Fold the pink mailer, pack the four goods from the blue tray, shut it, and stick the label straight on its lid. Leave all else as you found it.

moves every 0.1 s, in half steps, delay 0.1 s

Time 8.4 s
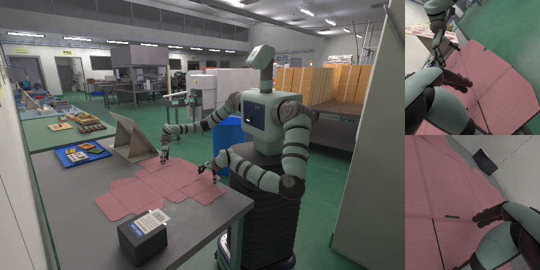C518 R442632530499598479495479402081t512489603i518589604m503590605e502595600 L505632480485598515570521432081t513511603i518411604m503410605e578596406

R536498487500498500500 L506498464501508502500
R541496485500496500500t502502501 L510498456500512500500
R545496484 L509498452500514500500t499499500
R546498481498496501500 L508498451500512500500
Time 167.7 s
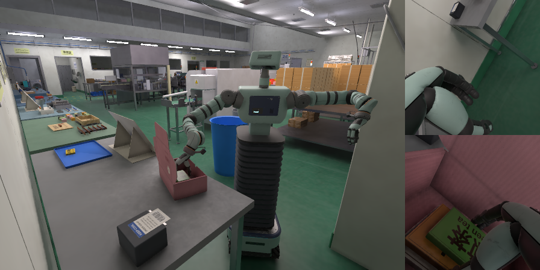C518 R472626475505599486411498454079t513493604i518586605m504582605e476578566 L687587492510598486583500556034t513484604i518437605m503438605e732543576

R501468504t500503500i500502499
R501440504t500505501i500501500
R500418506501500502500i500498500e484462497
R500404511503498501500i500497500
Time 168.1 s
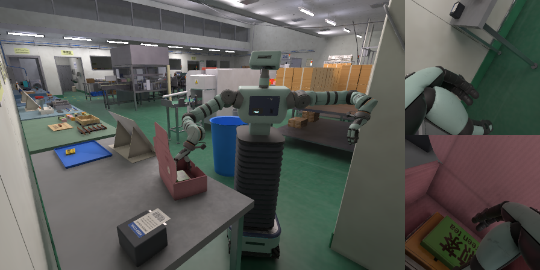C518 R472615476504599486411497454075t513497604i518587605m504581605e474573566 L687587492510598486583500556034t513484604i518437605m503438605e732543576

R497400520504494501500t500501500i500496500
R495400527505492502500i500496500
R494400530505492502500
R494398530505492502500
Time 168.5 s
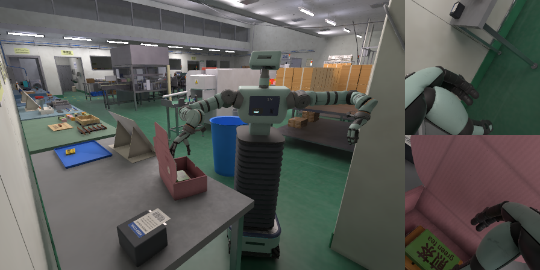C518 R471591481503599489414497449071t513498604i518581605m504581605e469562569 L687587492510598486583500556034t513484604i518437605m503438605e732543576

R489400529508490504500
R484402531508490504500
R479402531505492502500
R475402530505492502500
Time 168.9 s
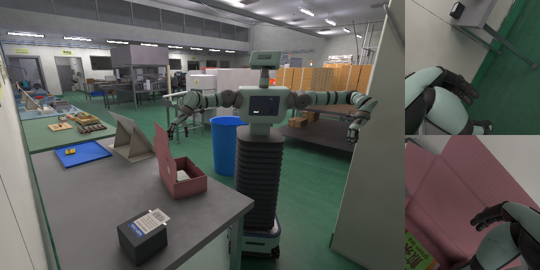C518 R468572487501600493418497443071t513498604i518581605m504581605e466549573 L687587492510598486583500556034t513484604i518437605m503438605e732543576

R471406532505490502500
R466408531505492502500
R459410529505492502500
R459418527505492502500
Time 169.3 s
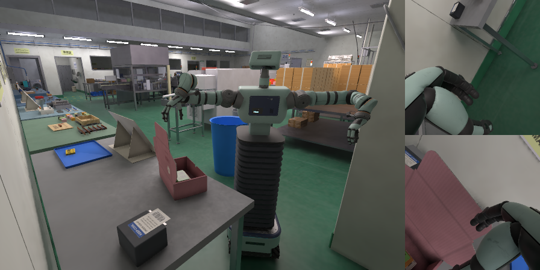C518 R459550494499600498422498437071t513498604i518581605m504581605e465538577 L687587492510598486583500556034t513484604i518437605m503438605e732543576

R474448518
R492482507
hold
hold
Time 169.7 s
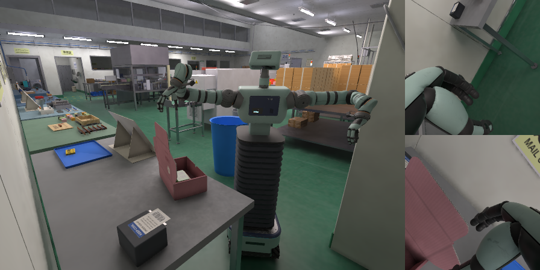C518 R457546496498600498423498436071t513498604i518581605m504581605e465536577 L687587492510598486583500556034t513484604i518437605m503438605e732543576

hold
hold
R501498504
hold
R501496504
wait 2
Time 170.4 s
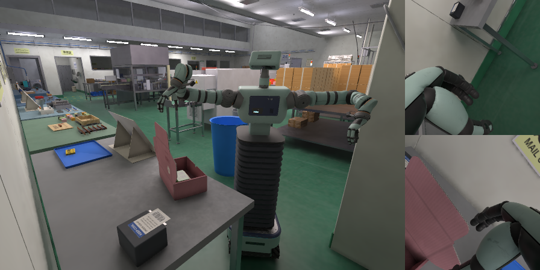C518 R457546496498600498423498436071t513498604i518581605m504581605e465536578 L687587492510598486583500556034t513484604i518437605m503438605e732543576

hold
B500499500
B499495500
B497489499
B495482498
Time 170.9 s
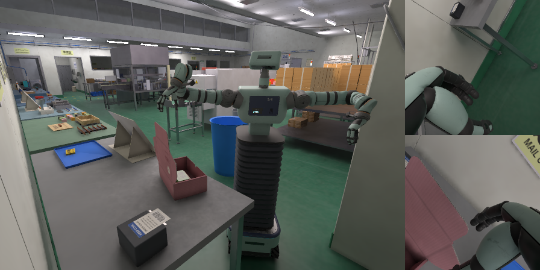C518 R455545497498600499423497436071t513498604i518581605m504581605e463536579 L685588493509599486583500556034t513484604i518437605m503438605e730543577

B493476498
B492471498
B490466498
B489461497
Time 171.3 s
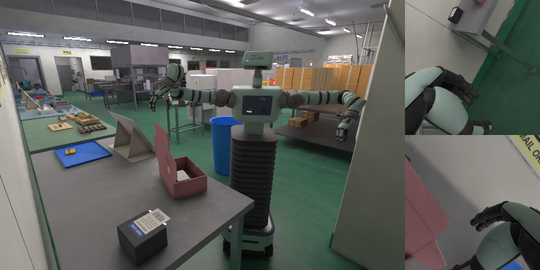C518 R442546503498600498422498437071t513498604i518581605m504581605e450536585 L672587497510598486583500556034t513484604i518437605m503438605e718543581

B488456497
B486451497
B485447496
B484443495
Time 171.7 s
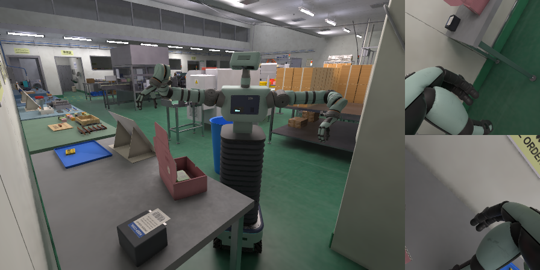C518 R421546512498600498422498438071t513498604i518581605m504581605e430536595 L651587504509598485584500555034t513484604i518437605m503438605e697543588

B483440495
B482437496
B482435496
B481434495
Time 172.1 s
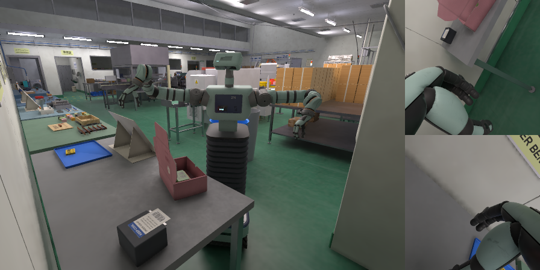C518 R392546526498600498421498439071t513498604i518581605m504581605e403536608 L622587515509598485584500554034t513484604i518437605m503438605e670543598

B481433495
B481431495
B481431495
B480431495
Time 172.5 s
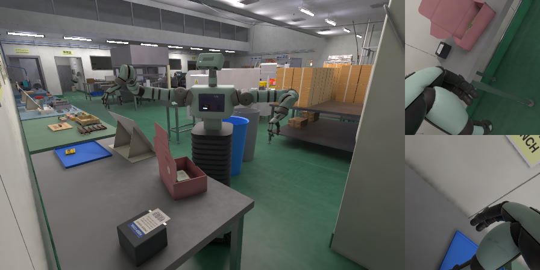C518 R358546543498600498420498440071t513498604i518581605m504581605e373536622 L587587528509598485585500552034t513484604i518437605m503438605e640543608

B481432495
B481434495
B482436495
B483438495
